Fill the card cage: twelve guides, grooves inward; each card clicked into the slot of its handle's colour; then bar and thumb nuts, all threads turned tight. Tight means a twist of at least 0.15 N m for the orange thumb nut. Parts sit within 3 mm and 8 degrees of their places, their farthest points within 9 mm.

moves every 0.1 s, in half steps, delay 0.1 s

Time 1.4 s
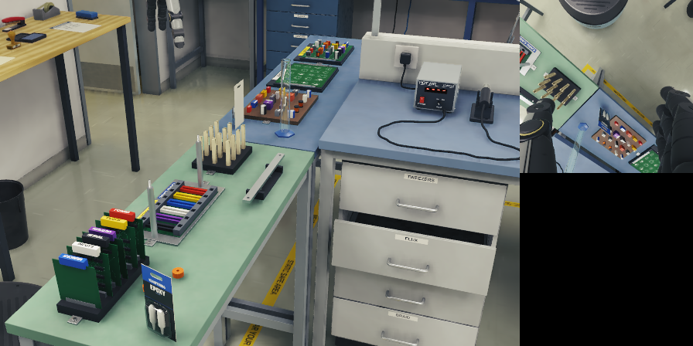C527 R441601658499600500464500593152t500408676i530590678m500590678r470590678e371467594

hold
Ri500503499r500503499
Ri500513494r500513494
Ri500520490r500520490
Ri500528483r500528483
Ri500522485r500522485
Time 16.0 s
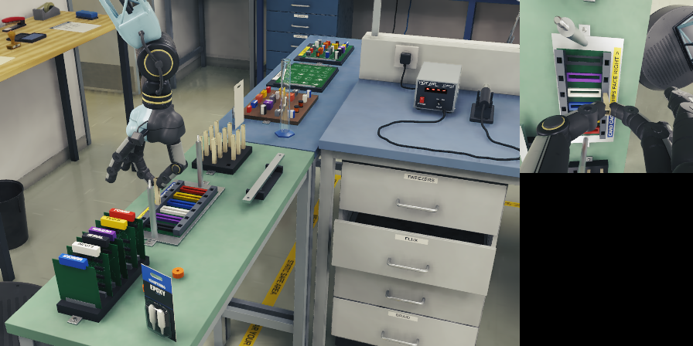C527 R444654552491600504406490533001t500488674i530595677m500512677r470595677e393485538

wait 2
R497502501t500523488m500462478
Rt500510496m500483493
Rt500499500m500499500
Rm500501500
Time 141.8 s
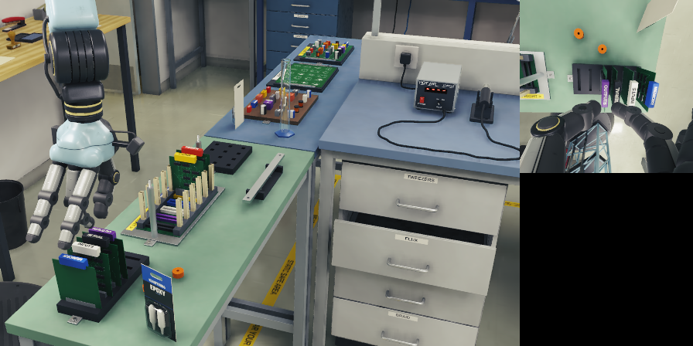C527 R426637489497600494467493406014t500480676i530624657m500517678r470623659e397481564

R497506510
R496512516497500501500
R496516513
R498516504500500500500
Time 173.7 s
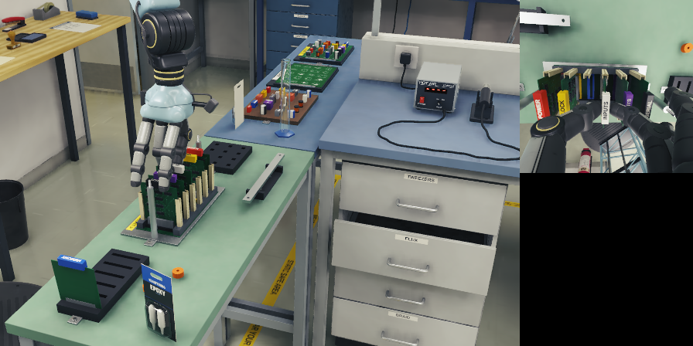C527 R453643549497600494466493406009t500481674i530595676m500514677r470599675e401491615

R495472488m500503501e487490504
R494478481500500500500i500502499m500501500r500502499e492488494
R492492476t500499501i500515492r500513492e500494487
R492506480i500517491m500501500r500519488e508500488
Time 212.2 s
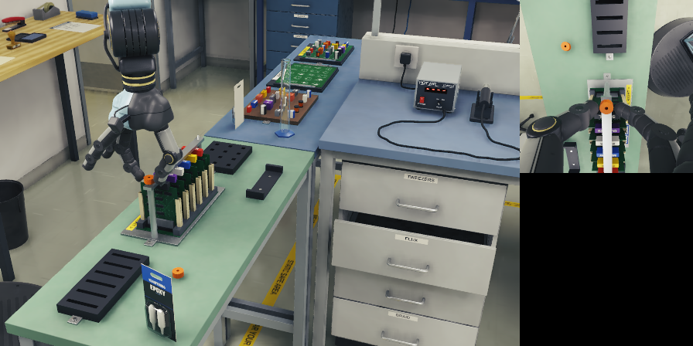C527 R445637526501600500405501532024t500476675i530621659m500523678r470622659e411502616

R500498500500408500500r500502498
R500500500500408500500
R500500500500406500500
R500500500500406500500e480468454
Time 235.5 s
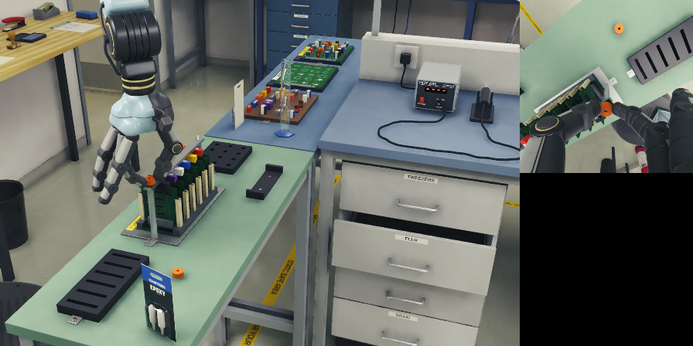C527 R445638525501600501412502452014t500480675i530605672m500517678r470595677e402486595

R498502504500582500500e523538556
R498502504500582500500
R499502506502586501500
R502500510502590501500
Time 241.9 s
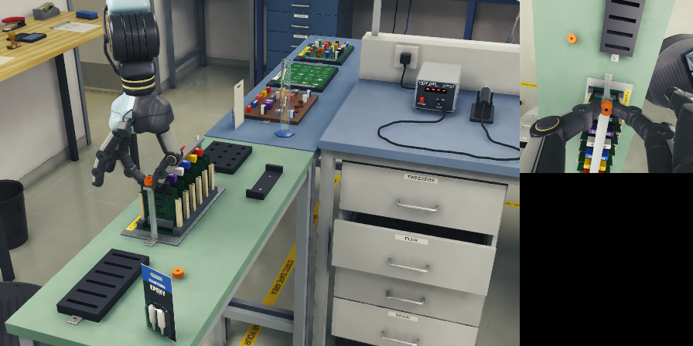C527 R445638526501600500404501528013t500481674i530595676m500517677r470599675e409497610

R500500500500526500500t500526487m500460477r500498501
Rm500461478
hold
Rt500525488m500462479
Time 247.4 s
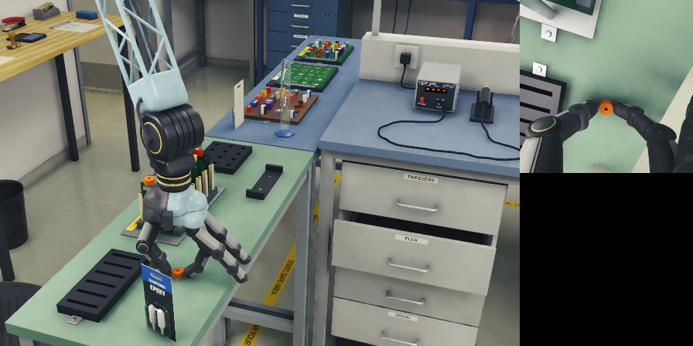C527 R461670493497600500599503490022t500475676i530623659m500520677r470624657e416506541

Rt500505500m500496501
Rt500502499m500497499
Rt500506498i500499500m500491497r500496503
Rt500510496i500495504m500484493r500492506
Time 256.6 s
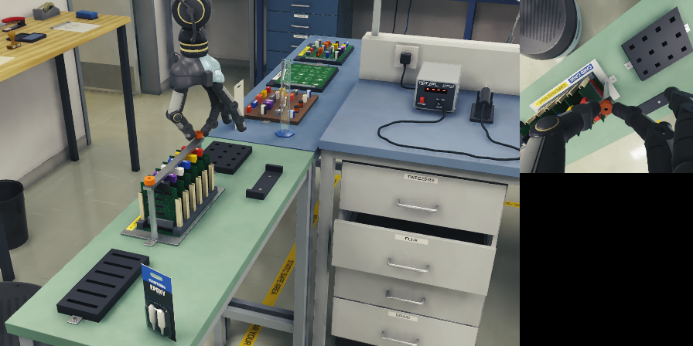C527 R464638580499600499588501547015t500479675i530595676m500517677r470597676e393477579

R498500499499604502500
R498500499500604500500
R498500499500604500500
R498500499500604500500
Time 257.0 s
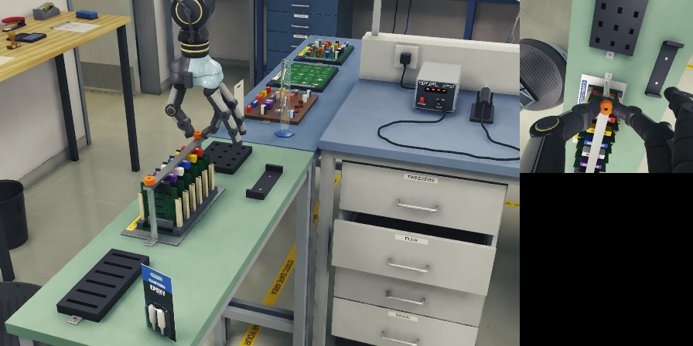C527 R464638580498600500596502473015t500479675i530595676m500517677r470597676e393478588

R498500499500604500500
R498500499500602500500
R498500499500602500500
R499500502500604500500
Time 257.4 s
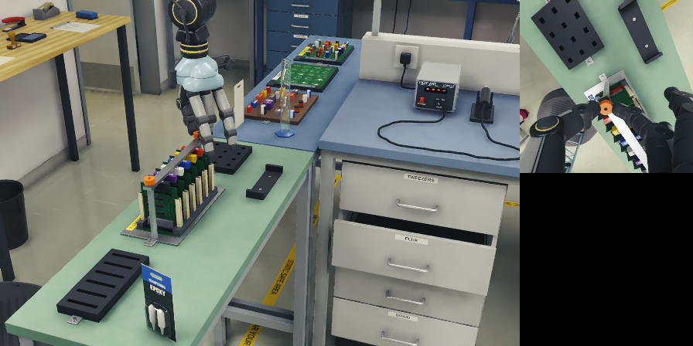C527 R464638580499600501550502414015t500479675i530595676m500517677r470597676e393479597

R499500502500604500500
R499500502500602500500
R500500500500600500500
R500500500500600500500
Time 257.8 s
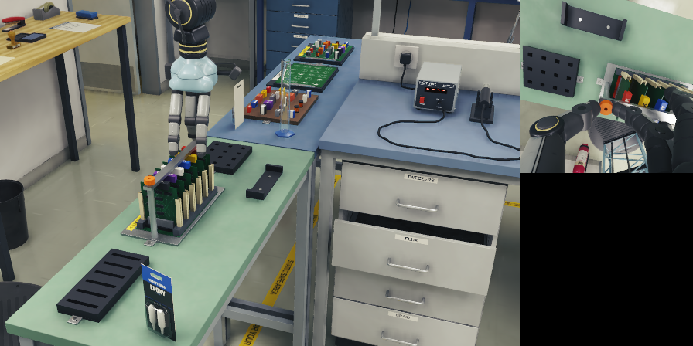C527 R464638580500600502476502403015t500479675i530595676m500517677r470597676e392481606

R500500500500600500500
R500500500500598500500
R500500500500598500500e498526562
R500500500500600500500
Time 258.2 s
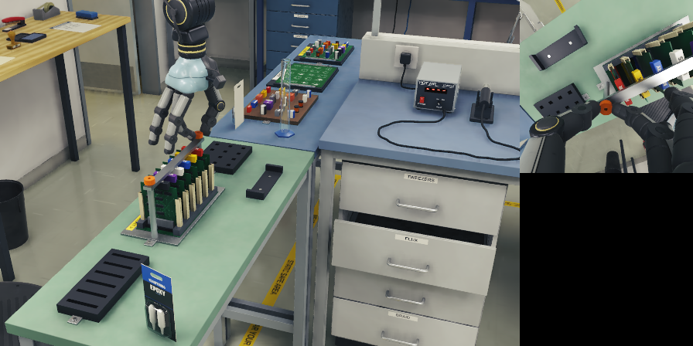C527 R464638580501600502417502444015t500479675i530595676m500517677r470597676e392485617

R502500501497598501500
R500500500499596502500
R500500500500596500500t500506498m500489496
R501500498500584500500t500503499m500495498
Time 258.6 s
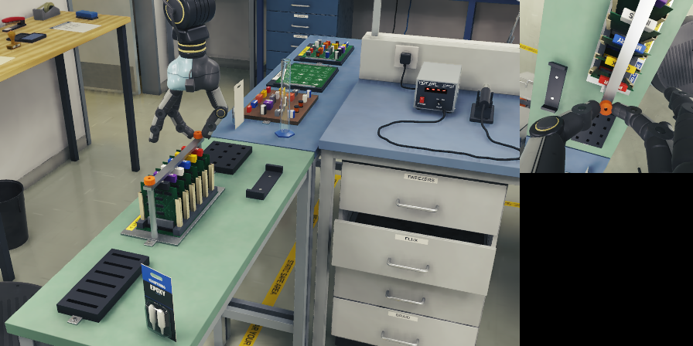C527 R464638580501600500401501513015t500479675i530595676m500517677r470597676e392491630

R501500498498568499500t500499500m500501500
R501500498500542500500
Rt500499500
Rt500499500m500500499
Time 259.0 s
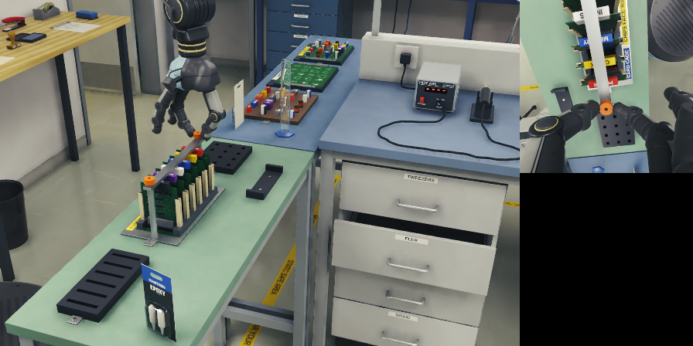C527 R464637580501600500415501553018t500478676i530595676m500519678r470597676e392497638

R500500500t500498500m500501500
R500498500498498499500
R500498500500476500500m500501500
R500496500500446500500
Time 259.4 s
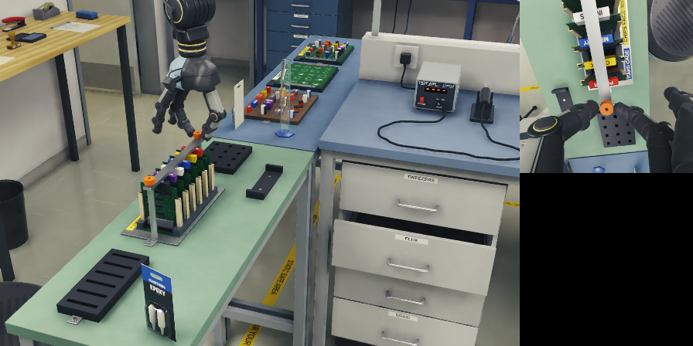C527 R464637580501600499414501551021t500476676i530595676m500521678r470597676e392497638

R501496498500422500500i500509496m500501500r500508496
R500498500500410500500i500515492r500514492
R500498500500406500500i500514492
R500498500500404500500i500511493m500501500r500510493
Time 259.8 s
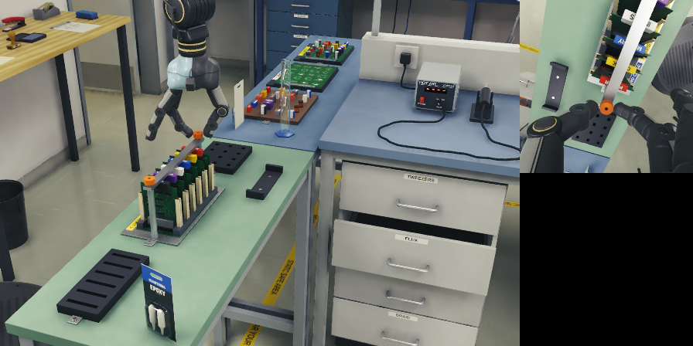C527 R464637580501600500400501495022t500476676i530605671m500521677r470607671e392491629

R500498500500402500500t500499500i500512492r500510492
R500500500500402500500i500512492r500511492
R500500500502402501500i500510492r500510492
R500500500500400500500i500506495r500507495
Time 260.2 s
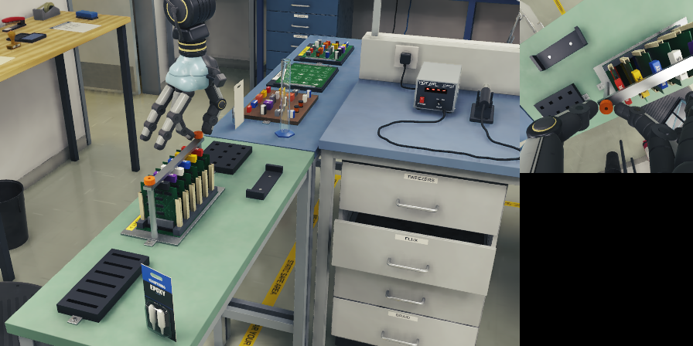C527 R464637580500600501429501430023t500475676i530619662m500522678r470619661e392485618

R500498500500398500500i500504496
R497500501500398500500r500502498
R500500500502398501500
R500500500502396501500i500501499r500503497
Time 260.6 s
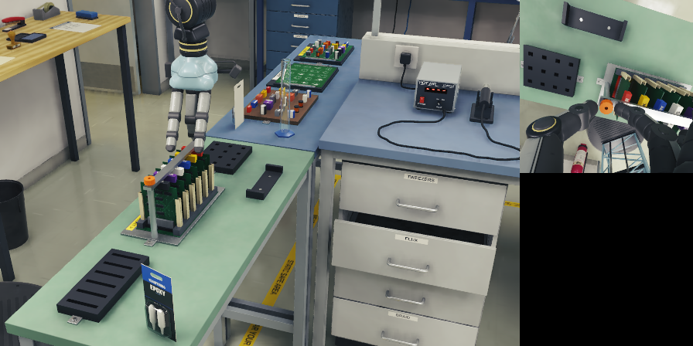C527 R464637580499600501496501400024t500475676i530624658m500522678r470622659e392481607

R500500500500396500500
R498500499500398500500
R498500499500398500500
R500500500500398500500
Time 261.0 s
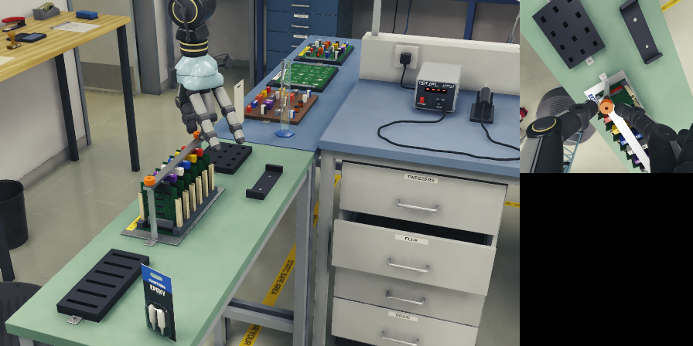C527 R464637580498600501567502426024t500475676i530624657m500522678r470622659e392479597

R500498500500398500500
R500498500500398500500
R500500500502398501500
R500500500502396501500
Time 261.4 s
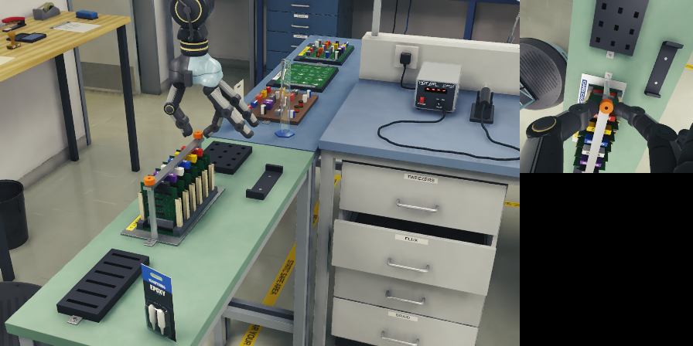C527 R464637580498600500600502492024t500475676i530624657m500522678r470622659e392477588

R500500500500396500500
R498500499500398500500
R498500499500398500500
R500500500500398500500
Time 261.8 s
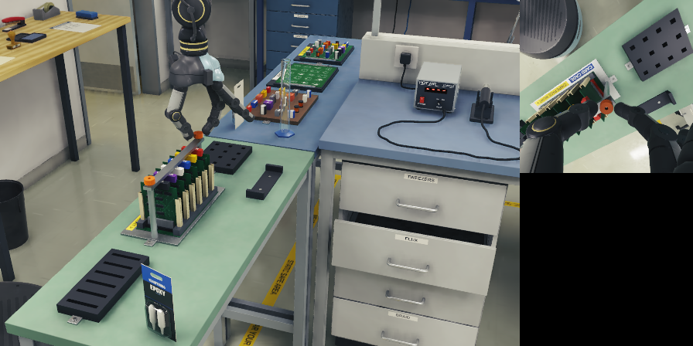C527 R464637580499600499577502564024t500475676i530624657m500522678r470622659e393477579

R500500500500398500500
R500500500500398500500
R500500500500398500500
R500500500500398500500
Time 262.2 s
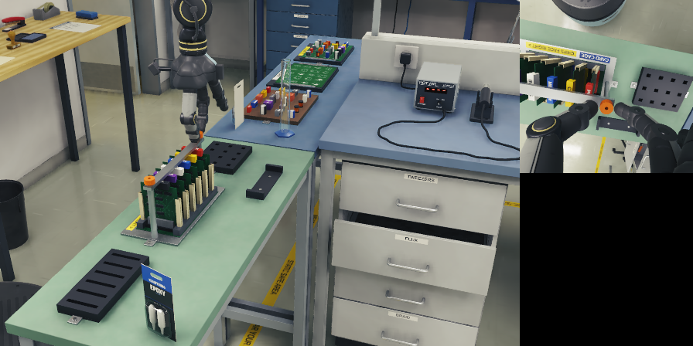C527 R464637580500600499511501599024t500475676i530624657m500522678r470622659e393477570

R500500500500396500500e502504461
R500500500500396500500
R500500500500398500500
R500500500500398500500
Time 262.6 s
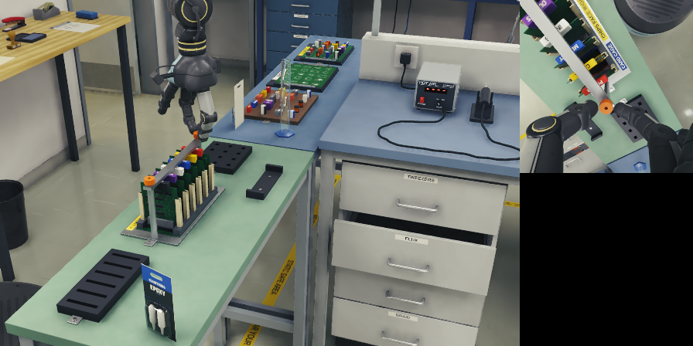C527 R464637580501600499439501579024t500475676i530624657m500522678r470622659e393478561

R501500498500398500500
R500500500500398500500
R500502500502400501500
R500502500502406501500t500502500m500499500r500502498
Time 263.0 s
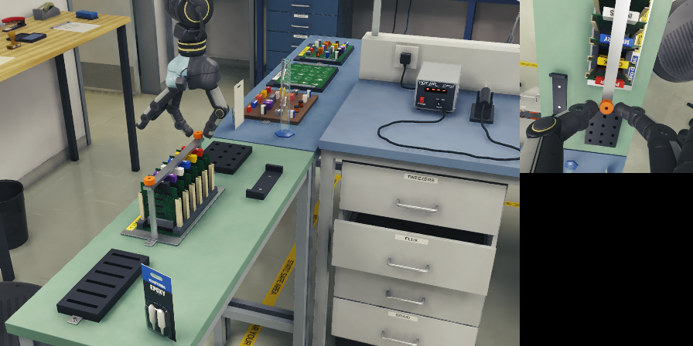C527 R464637580501600500401501515024t500475676i530624657m500522678r470622659e393480551

R500504500500422500500t500505500m500496500e504522448
R500502500500446500500
R500502500500494500500t500504500r500503497
R500500500500540500500t500501500r500503497
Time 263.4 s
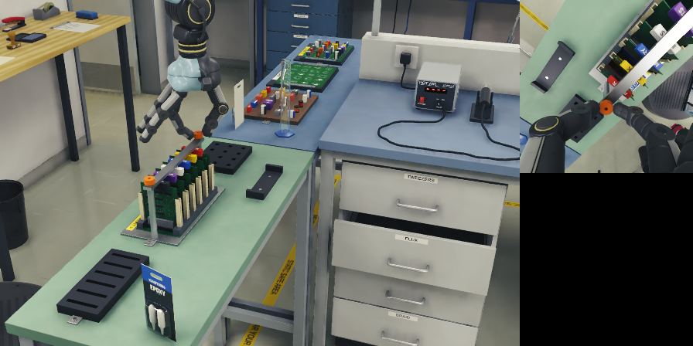C527 R464637580500600501406501467018t500478676i530624657m500520678r470621660e394485540

R499500502500576500500t500503499i500496503m500494498r500501499
R500500500500594500500t500507497i500493506m500489496r500497503
R500500500500600500500i500492506m500489496r500493505
R500498500500600500500t500509497i500492506m500488496r500492506
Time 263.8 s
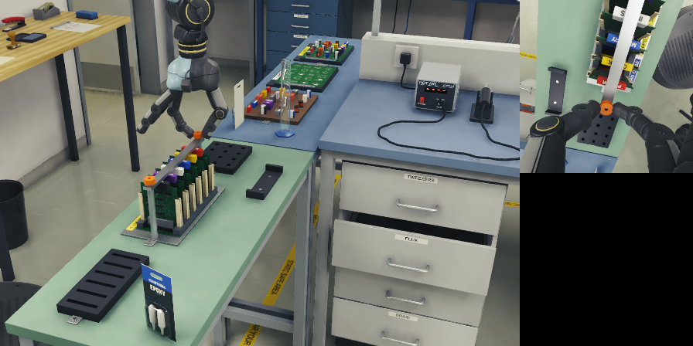C527 R464638580500600500403500523015t500479675i530620661m500518677r470619662e394482547

R500498500500600500500i500492506r500492506
R500498500500602500500i500492505r500492505
R500498500498604499500i500492505r500493504
R500500500497604501500i500492505
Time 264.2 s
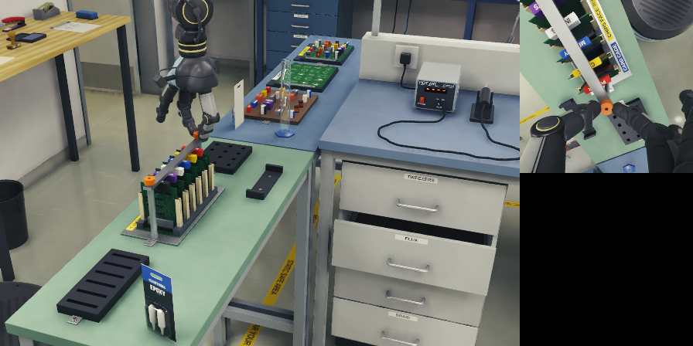C527 R464638580500600500445501583015t500480675i530610668m500518677r470608670e393479558

R500498500499602502500t500507497i500493504r500494503
R500498500500604500500i500493504r500493504
R500500500500604500500i500493504r500493504
R500500500500604500500
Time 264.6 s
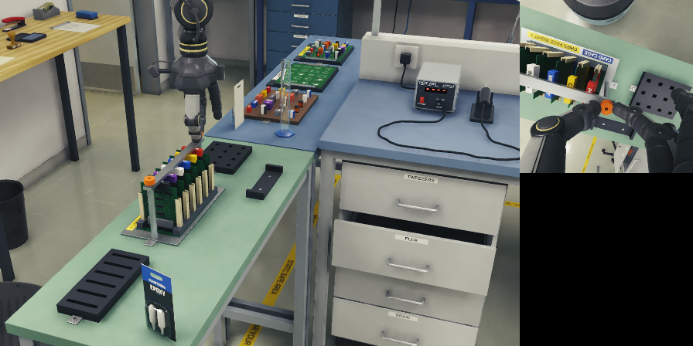C527 R464638580499600499519501598015t500480675i530602672m500518678r470601674e393478568

R500498500500604500500i500494503r500497501
R498498499498604499500
R500500500500604500500
R500498500500602500500r500498501
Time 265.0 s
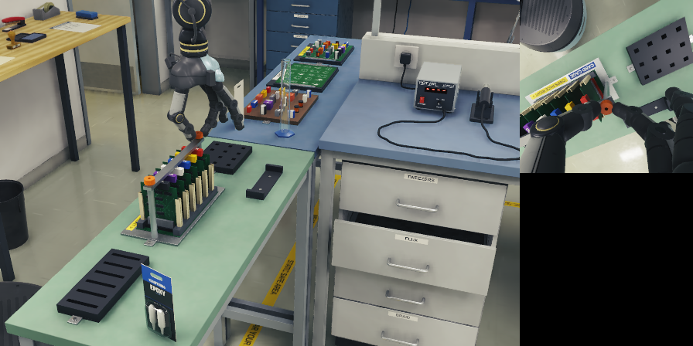C527 R464638580499600499582502557015t500480675i530596676m500518678r470597676e393477577

R498498499499602502500
R500500500499604502500
R500500500500604500500
R500498500500604500500
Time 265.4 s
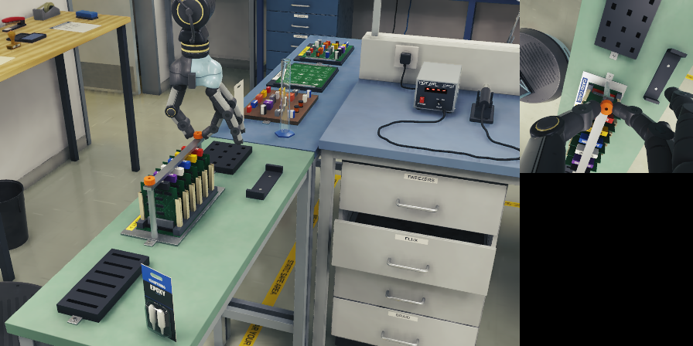C527 R464638580497600500599503484015t500480675i530595676m500518678r470595676e393478586

R498498499498604499500
R500498500498604499500
R500498500500604500500
R500500500500604500500
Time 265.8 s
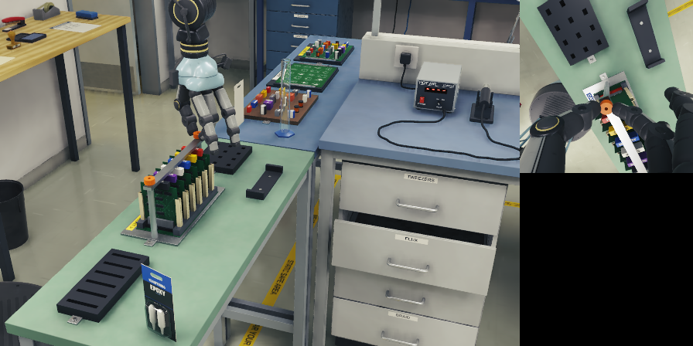C527 R464638580498600501560502420015t500480675i530595676m500518678r470595676e393479595

R498498499500604500500
R498498499500604500500
R500498500500602500500
R500498500500600500500
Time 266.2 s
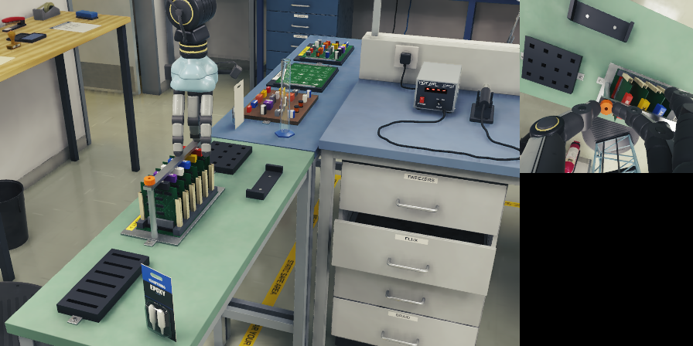C527 R464638580499600502486502401015t500479675i530595676m500518678r470595676e393481604

R500498500500600500500
R500498500498600499500
R500498500498598499500
R500498500500598500500
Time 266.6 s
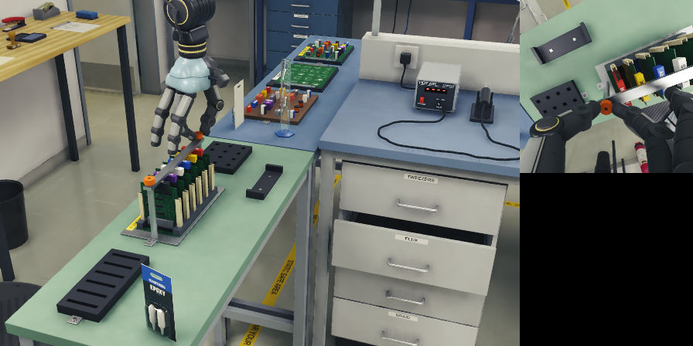C527 R464638580501600501423501436015t500479675i530595676m500518678r470595676e392484615

R500498500500600500500
R500498500500598500500
R500498500500596500500
R500498500500590500500t500505498m500492497
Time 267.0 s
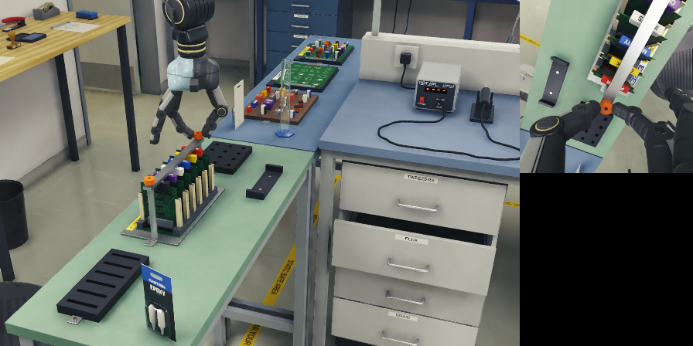C527 R464637580501600501400501504015t500479675i530595676m500518678r470595676e392489626

R500498500500576500500t500501500m500498500
R500498500500556500500t500499500m500501500
R501500498499530502500
Rt500499499m500501499
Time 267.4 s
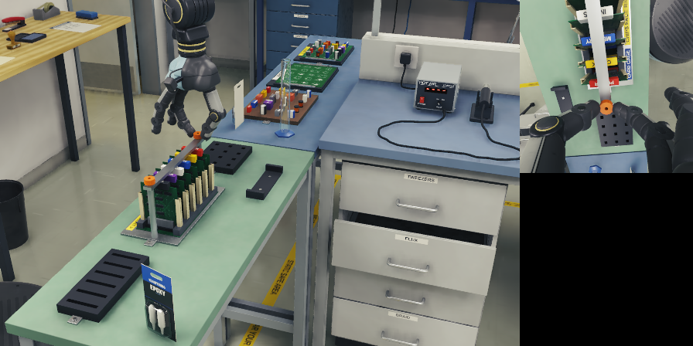C527 R464637580501600500414501552018t500478676i530595676m500520678r470595676e392494635

R500500500500500500500t500499500
Rt500498500m500501500
R498498499500490500500m500501500
R500498500500464500500e499490488
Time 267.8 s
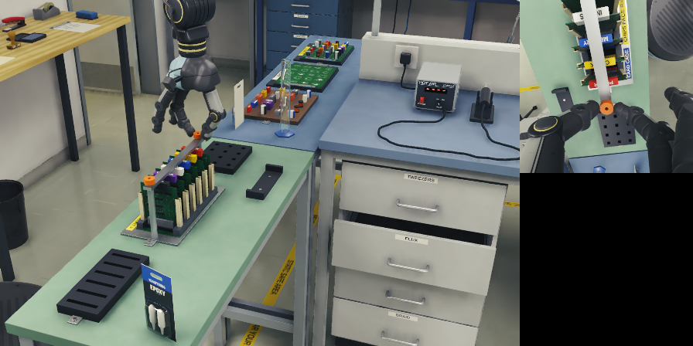C527 R464637580501600500415501552020t500477675i530595676m500521678r470595676e392495636

R500498500500436500500i500510495m500501500r500510495
R500498500500418500500t500499500i500517491m500501500r500517491
R499498497500408500500i500517490m500501500r500519489
R498500499500404500500i500516489m500501500r500516489
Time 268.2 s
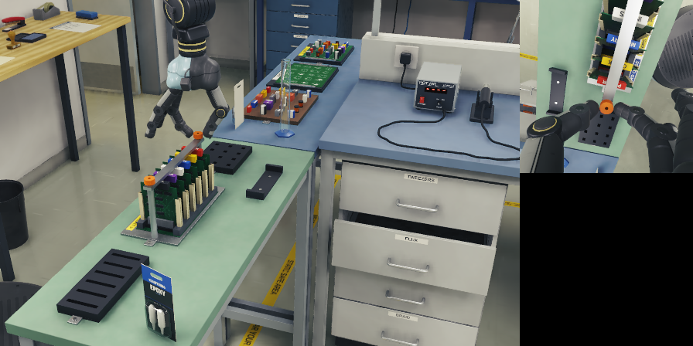C527 R464637580501600500400501506022t500476675i530607670m500522678r470607671e392491630

R500500500500402500500t500499500i500513490r500512491
R502498501500402500500i500510493r500510492
R500498500500402500500i500506495
R500500500500400500500i500503497r500503497
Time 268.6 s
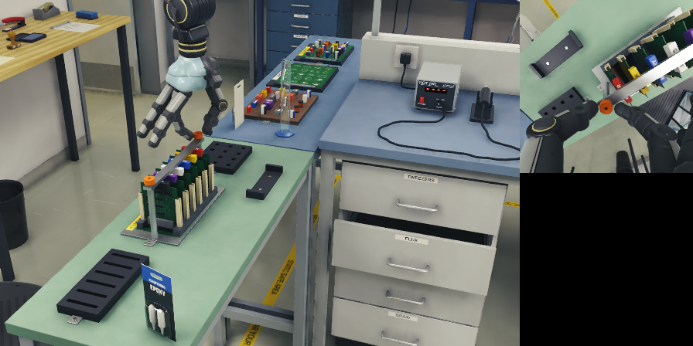C527 R464637580500600501421501438024t500475675i530623659m500523678r470622659e392485619

R500500500502400501500
R500500500502398501500i500505496r500501499
R500498500500398500500i500505496r500504496
R500498500500398500500
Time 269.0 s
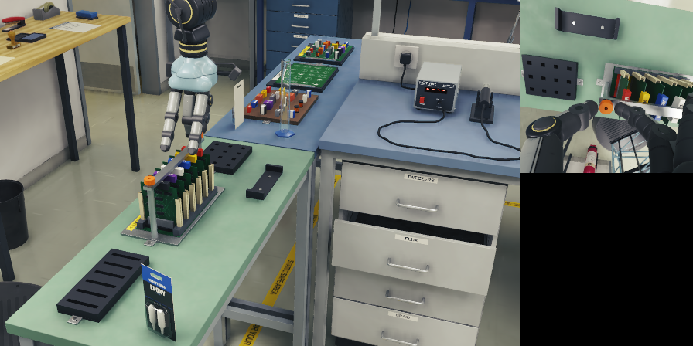C527 R464637580499600501485501401024t500475675i530621660m500523678r470621660e392481608

R500500500500398500500r500504496
R498500499500396500500
R497500501502396501500r500504496
R499500502502398501500
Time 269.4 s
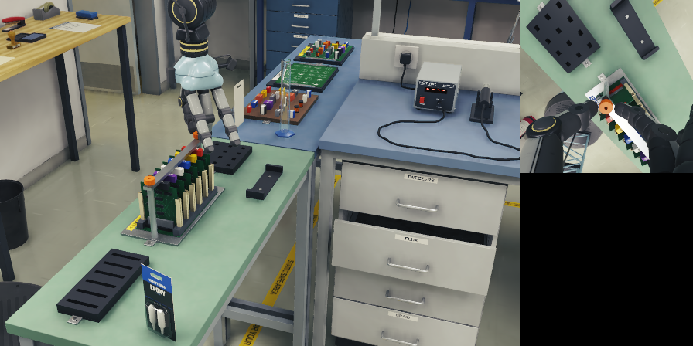C527 R464637580498600501558501419024t500475675i530624657m500523678r470622659e392479598

R501500498500398500500r500503497
R500498500500398500500
R500498500500398500500
R500500500500398500500r500503497
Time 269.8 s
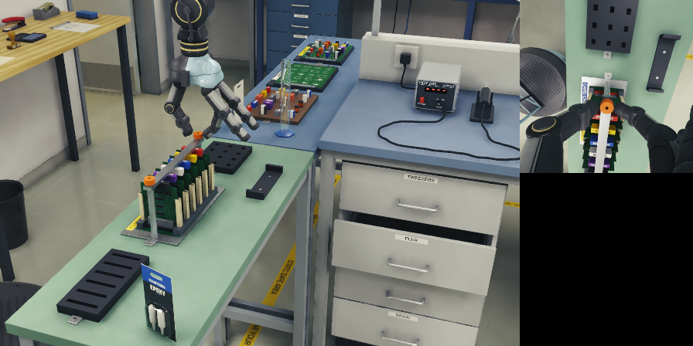C527 R464637580498600500598502481024t500475675i530624657m500523678r470621660e393478589

R500502500500398500500
R500500500502398501500
R498500499502396501500
R498500499500396500500r500503497
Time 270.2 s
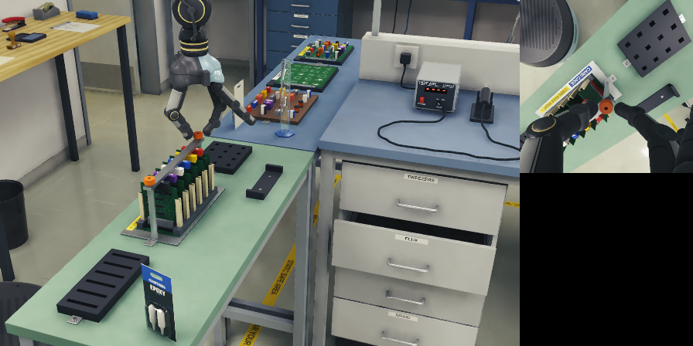C527 R464637580498600499584502554024t500475675i530624657m500523678r470621661e393477580

R500500500500398500500
R500500500500398500500
R500500500500398500500r500503497
R500500500500398500500
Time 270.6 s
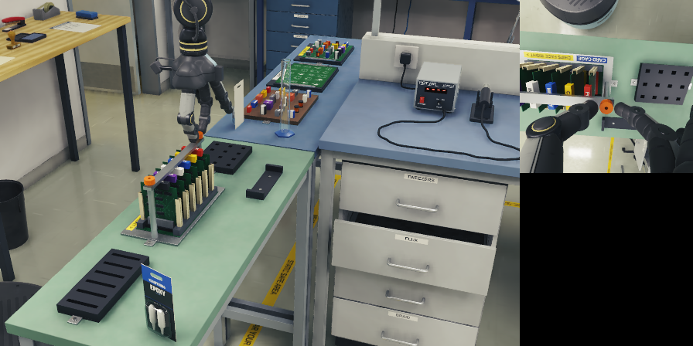C527 R464637580499600499522501597024t500475675i530624657m500523678r470619662e393477571

R500500500500398500500r500503497
R500500500500398500500r500506495
R500500500500396500500
R500500500500396500500r500507493
